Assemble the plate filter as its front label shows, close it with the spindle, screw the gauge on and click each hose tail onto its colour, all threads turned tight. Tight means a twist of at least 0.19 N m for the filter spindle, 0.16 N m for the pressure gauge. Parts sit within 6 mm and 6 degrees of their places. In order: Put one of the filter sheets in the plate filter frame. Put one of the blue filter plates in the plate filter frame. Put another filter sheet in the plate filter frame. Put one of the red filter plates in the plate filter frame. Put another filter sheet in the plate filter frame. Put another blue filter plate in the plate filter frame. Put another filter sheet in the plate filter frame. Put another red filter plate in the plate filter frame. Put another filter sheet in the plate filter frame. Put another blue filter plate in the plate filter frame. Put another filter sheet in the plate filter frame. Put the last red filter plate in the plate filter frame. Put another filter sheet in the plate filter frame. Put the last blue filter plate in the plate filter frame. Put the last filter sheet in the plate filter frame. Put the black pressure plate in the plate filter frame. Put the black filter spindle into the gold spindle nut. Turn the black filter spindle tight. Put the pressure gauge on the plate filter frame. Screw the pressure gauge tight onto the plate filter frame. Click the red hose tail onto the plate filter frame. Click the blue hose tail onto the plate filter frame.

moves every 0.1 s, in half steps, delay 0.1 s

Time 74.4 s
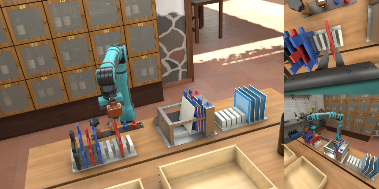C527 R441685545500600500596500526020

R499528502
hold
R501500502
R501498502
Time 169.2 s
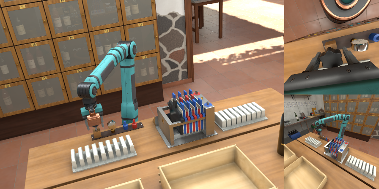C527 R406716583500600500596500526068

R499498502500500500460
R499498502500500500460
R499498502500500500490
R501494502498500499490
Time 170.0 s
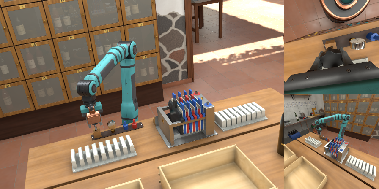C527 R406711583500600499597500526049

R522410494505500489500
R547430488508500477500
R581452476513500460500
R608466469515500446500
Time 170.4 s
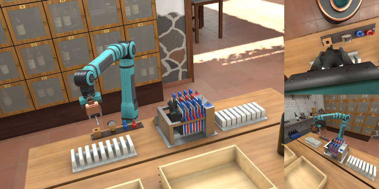C527 R411697581508600502596491526049

R626472463515500436500
R632474463516498432500
R632480463512494431500
R630486463509492430500
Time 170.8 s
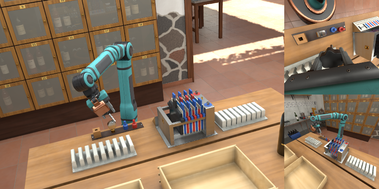C527 R433692574543589512586455524049

R625500466499486431500
R617512469492482432500
R611522471484480434500
R608528474480478435500
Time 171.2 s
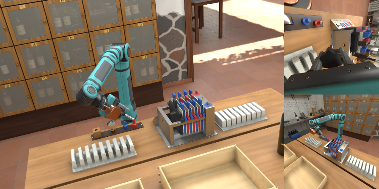C527 R452692569571569517562428530049

R603532475478478437500
R599534479478478440500
R591532483482482445500
R582530490487486450500
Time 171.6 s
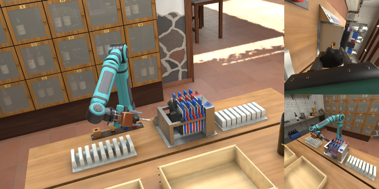C527 R473698563590536523522415548049

R564526500494492460500
R546524505500496471500
R525514508503500484500
hold
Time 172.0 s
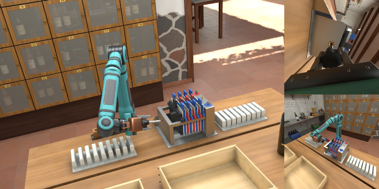C527 R483702563595517526501415552049

hold
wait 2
R504498502
R508500504
R512500504
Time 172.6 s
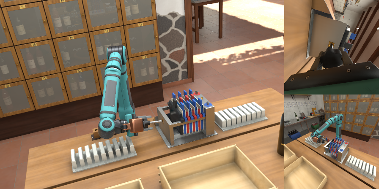C527 R485703563595514526498414551049

R512500506
R512500504
R512500506500500498500
R514500504
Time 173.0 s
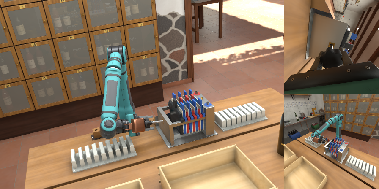C527 R487704564595514526498414551049

R514500506500500498500
R514500507500500496500
R512502507
R512502505502500494500
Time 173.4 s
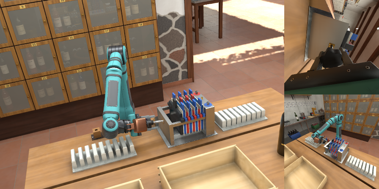C527 R489704564596513526498414551049

R512502505503500492500
R512502505503500490500
R512502505501500490500
R512502504501500490500
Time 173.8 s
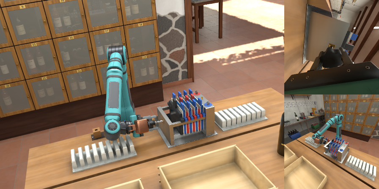C527 R491705565596508527494414550049

R511502506502500490500
R511500506503500493500
R513500507
R513498505500500498500
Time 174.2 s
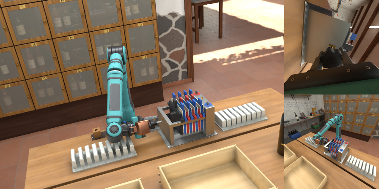C527 R493706565596501527488413549049

R513498505
R511496505
R513496506
R513496506
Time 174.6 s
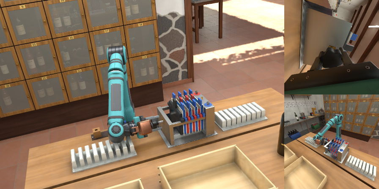C527 R496706566596501527487413548049

R513498506
R513498506
R513498506
R499498502
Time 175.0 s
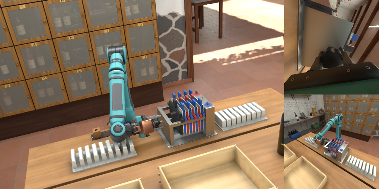C527 R498706567596500527487413548049

hold
hold
hold
hold
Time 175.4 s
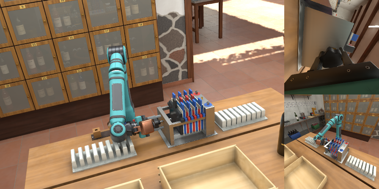C527 R498706567596500527487413548049

hold
R499496502504502501500
R502496501512502503500
R502496501539502510500
R502496501568502518500
R502496501589502524500
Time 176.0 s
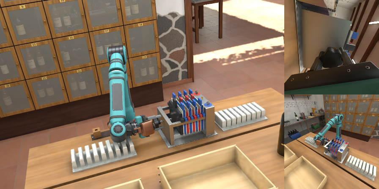C527 R498706567596500527490407536049

R502496501597502526500
R502496501596502528500
R502496500591502525500
R502496501564502518500
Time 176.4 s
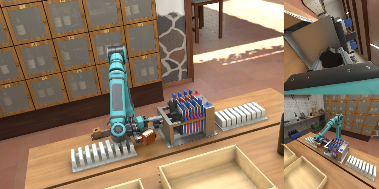C527 R498706567596500527506402479049

hold
hold
R502496501501502502500
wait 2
R499496502496500499517
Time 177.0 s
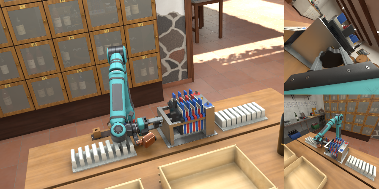C527 R498706567596500527511409459049

R497496503486500496500
R495496505450492484500
R496498507414484475500
R496502505386480469500
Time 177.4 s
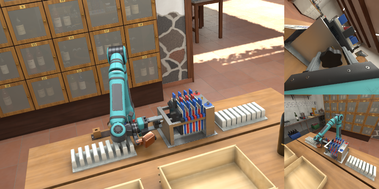C527 R498706567596500527510407463066

R498502506376480468500
R503502503405488590500
R500502502370494468500
R500502500371498465500
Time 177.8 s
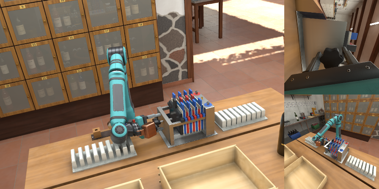C527 R497706568593506537490409540066

R501502498371498464500
R501500496372500466500
R501500496376500466500
R501498498411500476500
